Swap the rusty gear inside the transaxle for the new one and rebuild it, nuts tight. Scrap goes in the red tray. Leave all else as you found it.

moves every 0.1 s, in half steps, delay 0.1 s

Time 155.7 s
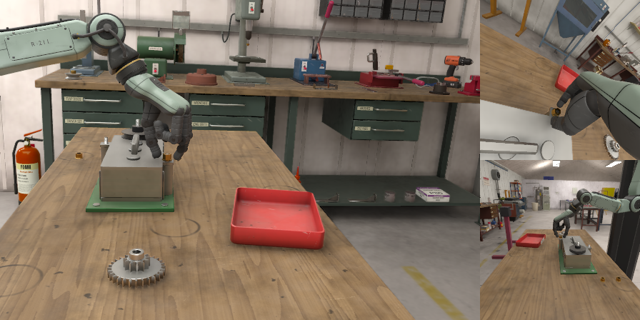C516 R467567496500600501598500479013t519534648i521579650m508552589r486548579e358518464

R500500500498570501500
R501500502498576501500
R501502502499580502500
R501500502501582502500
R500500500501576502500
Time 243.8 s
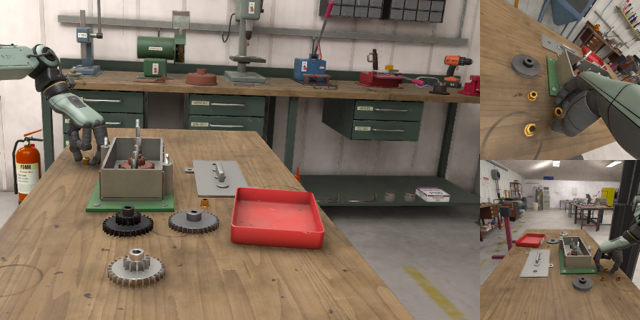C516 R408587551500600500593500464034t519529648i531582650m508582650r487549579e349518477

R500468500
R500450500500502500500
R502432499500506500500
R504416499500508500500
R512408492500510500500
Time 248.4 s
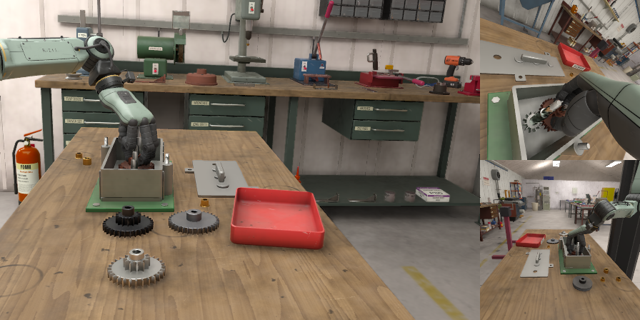C516 R444579528500600500580500440026t519533648i532578650m507578649r487549573e360516478

R500480500r500501497
R500468500
R499456498i496481493r500501497
R499442498
R500440500
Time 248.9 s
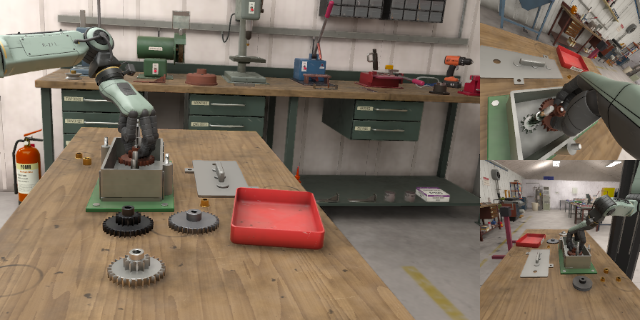C516 R444573528500600500580500440026t520533648i531578650m507578650r487550569e360516478

R500446500t504535487i497480493r500501499
R500458500
R499470498
R498482499
hold
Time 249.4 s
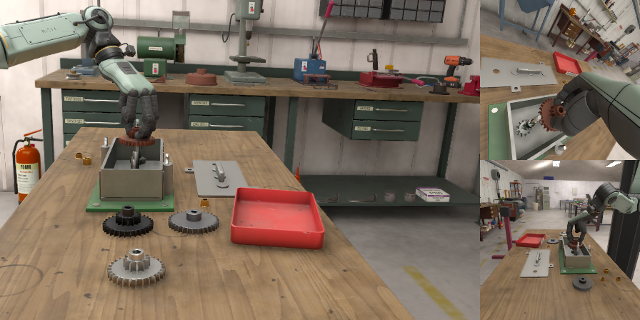C516 R445563528500600500580500440026t520532648i531578650m507578650r487551567e361516479

R500506500
R500506500
hold
hold
R499490498
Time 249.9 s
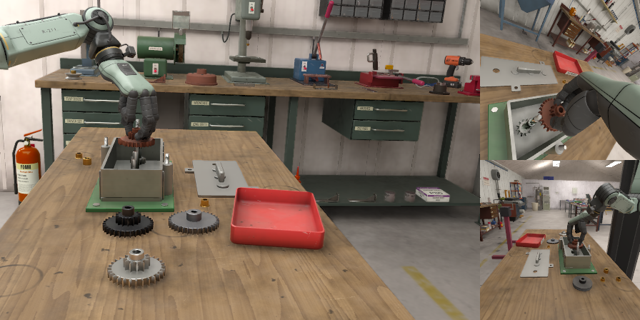C516 R444564528500600500580500440026t520532648i531578650m507578650r487551567e361516479

R505484496500498500500
R517478487t503535487m501484493
R531474477500496500500
R546474465500496500500
R560480455500496500500
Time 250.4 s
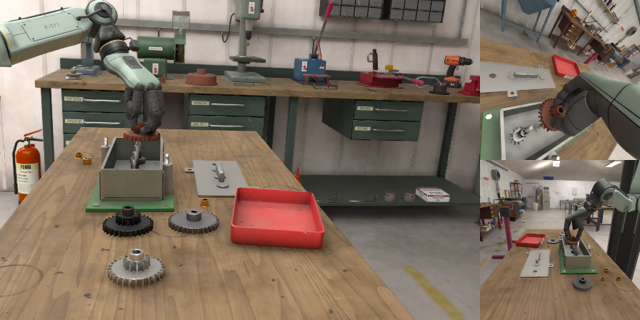C516 R449559524500600500581500442026t520532648i531578650m508578650r487551567e362516478

R567486451500494500500
R571490448
R572492445499496498500
R570494446499494498500
R570496446499494498500
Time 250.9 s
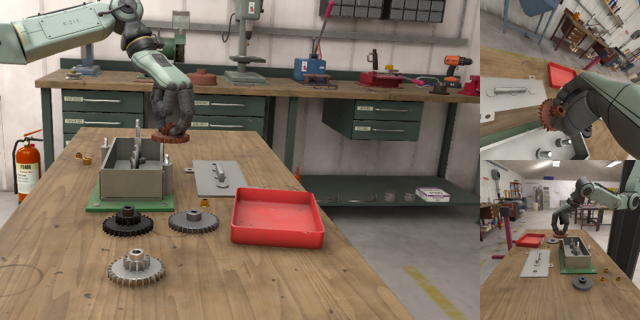C516 R469556510499600500584501446026t520532648i531578650m508578650r487551567e370514477

R570496446499496498500
R573496447499496498500
R573498447499496498500
R571496448499496498500
R571496448499494498500
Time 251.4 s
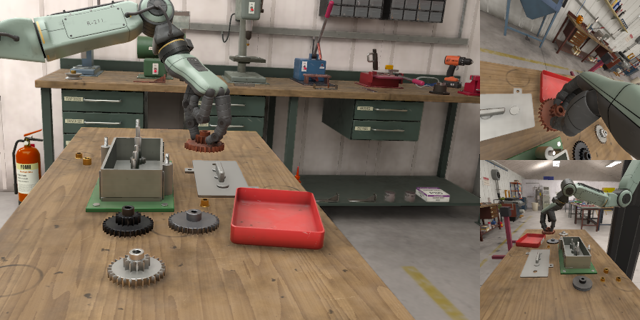C516 R489556496499600500586501449026t520532648i531578650m508578650r487551567e381511474

R573496447
R573498447501496498500
R571498448501494498500
R571498448499494498500
R569498448499496498500
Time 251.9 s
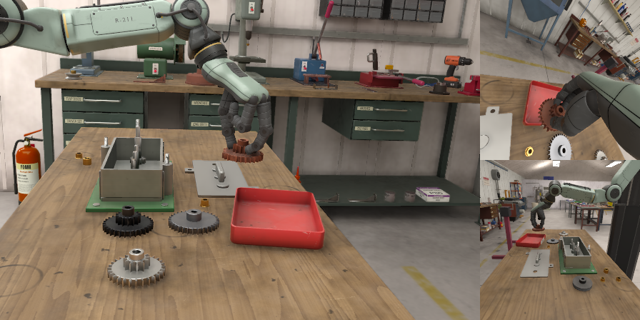C516 R509557481499600500589501454026t520532648i531578650m508578650r487551567e395504471

R565498451499496498500
R554500461
R542500470499498498500
R528502480499498498500
R516502491
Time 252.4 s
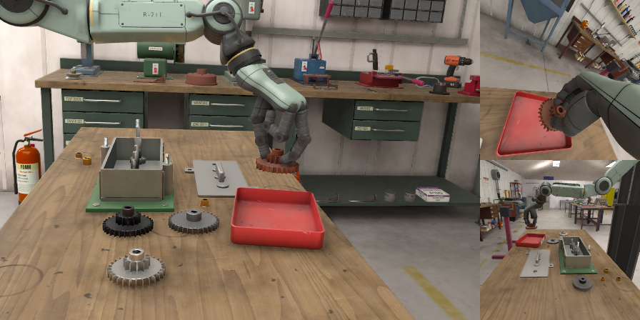C516 R524557470499600500590501457026t520532648i531578650m508578650r487551567e409494467

hold
R500498500
hold
hold
R498502501
R498514501e498520499
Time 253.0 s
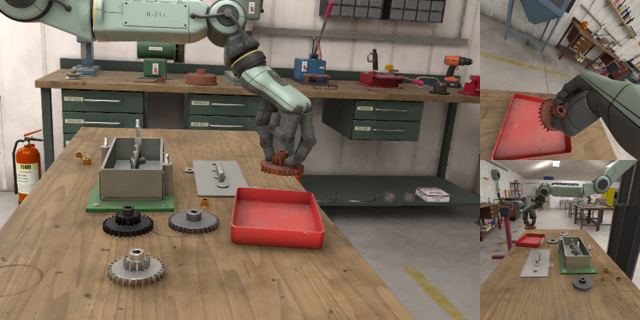C516 R525558469500600500590500457026t520532648i531578650m508578650r487551567e411492467

R498532501e498538499
R500544500e499546498
R500546500e500544500
R500544500e499542498
R500534500e499542498
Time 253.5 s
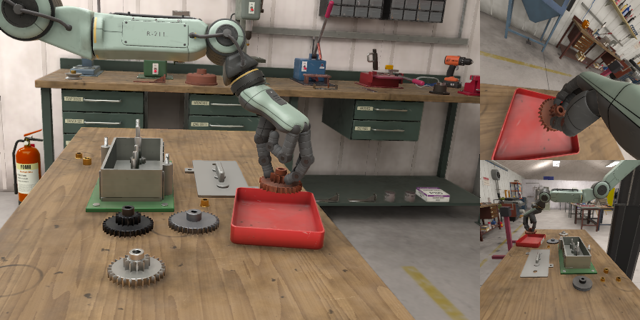C516 R525568469500600500590500457026t520532648i531578650m508578650r487551567e411501467

R500518500e498534499
Re498514499
hold
hold
R498498499
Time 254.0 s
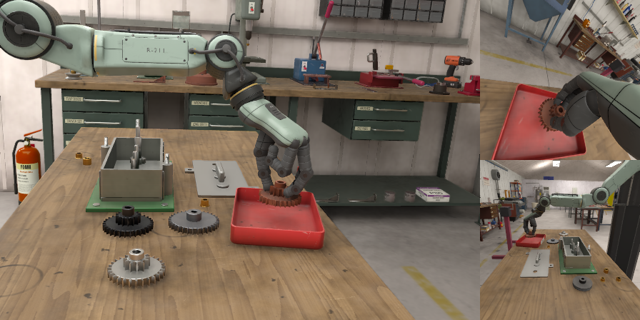C516 R525573469500600500590500457026t520532648i531578650m508578650r487551567e411507467

hold
R498500501
R498508501
R498518501500498500500
R498530499
R496534499502500499500
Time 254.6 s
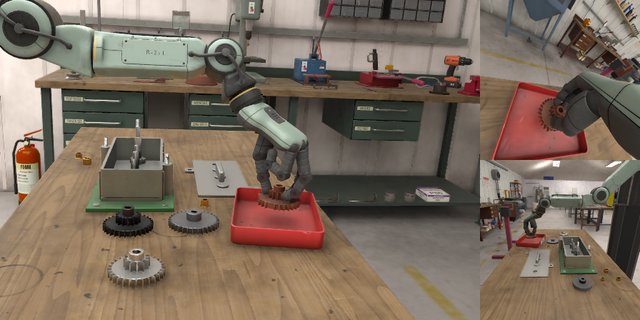C516 R525575469500600500590500457026t520532648i531578650m508578650r487551567e411507467

R496530501
R498522501
R500516500
R500508500
hold
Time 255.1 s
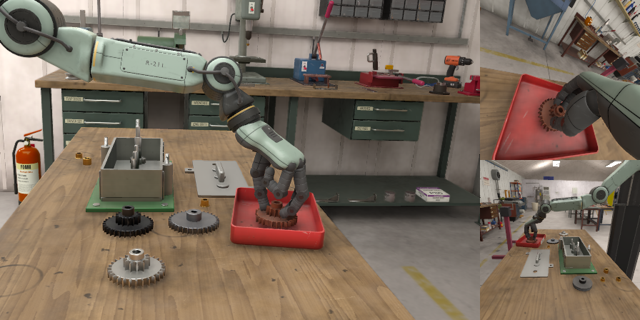C516 R524584469500600501590501457026t520532648i531578650m508578650r487551567e412506467

hold
R498500501t501527491i498485495m500488495
Rt500509498i499495499m500496499
R500498500t500499500i500501500m500501500
R500498500
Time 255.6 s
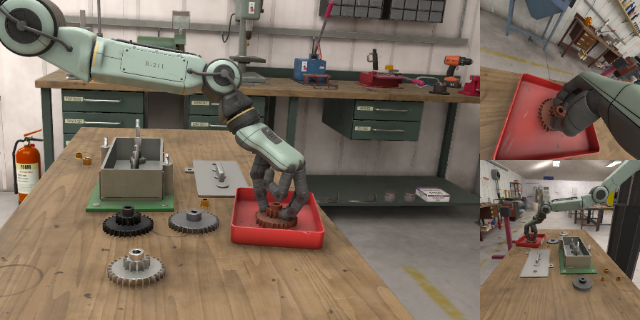C516 R524584469500600501590500457029t520531649i532578650m508579650r487551567e412506467

Ri499501500m500501500
Rt500500499i499501500m500501500
Rt500498500i499503500m500503500
Rt500495500i499507500m500507500r500499503
Rt500491500i499511499m501511499r500497507
Rt500494500i500508499m500508499r500498509
Rt500498500i500503499m500503500r500498507
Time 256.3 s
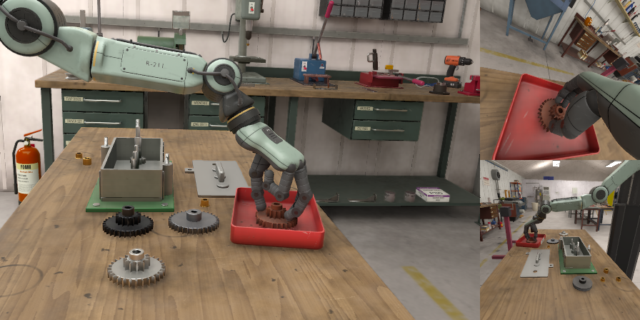C516 R525584469500600501590500457047t520523648i530589650m508589649r487549572e412506467

Ri500499500r500500505
Rr500500503
Rr500500502
R500498500
R500496500
R500494500
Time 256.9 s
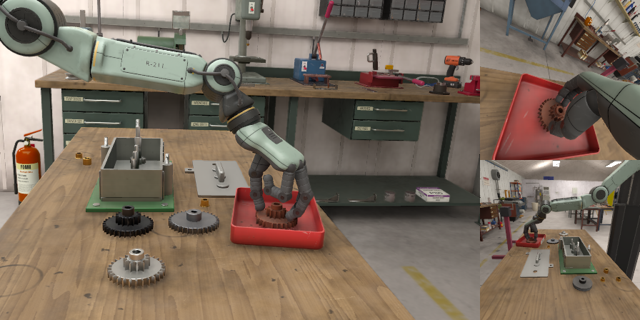C516 R525584469500600501590500457048t520523648i530589650m508590650r487548579e412506467

R498488501
R498476499
R497456497
R489444491500502500500
R471452471500506500500
